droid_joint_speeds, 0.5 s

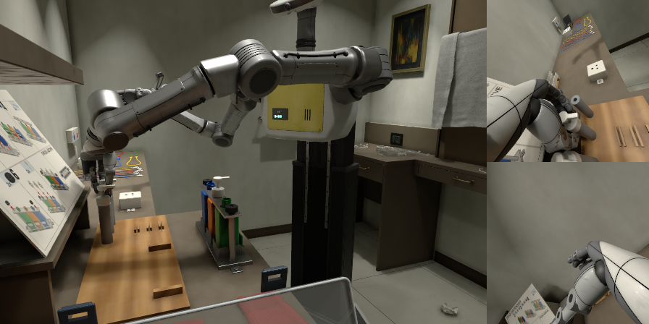R joints -28 45 55 114 -79 43 -122, 411 -561 375, 76 65 -4, 65 -76 -9, 104, tips 9 -10 133, 25 112 135, 7 113 135, -11 113 131. L joints 97 2 -125 36 0 49 100, 666 -230 131, 0 1 -100, 9 100 1, 43, tips 14 -21 134, 25 -80 135, 7 -80 135, -11 -43 71. Torso joints 723. Base. Camera 1033 572 361, -74 -65 -20, -66 75 -1

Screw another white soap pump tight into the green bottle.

[0.00, 0.00, 0.00, 0.00, 0.00, 0.00, 0.00, 0.00, 0.000, 0.000, 0.000, 0.000, 0.000, 0.000, 0.000, 0.000, 0.000, 0.000, 0.000, 0.000, 0.00, 0.00, 0.00, -0.01, 0.00, 0.00, 0.00, 0.76, 0.003, -0.020, 0.000, 0.000, 0.018, 0.000, 0.000, 0.019, 0.000, 0.000, 0.000, 0.000, 0.000, 0.000, 0.000, 0.000]
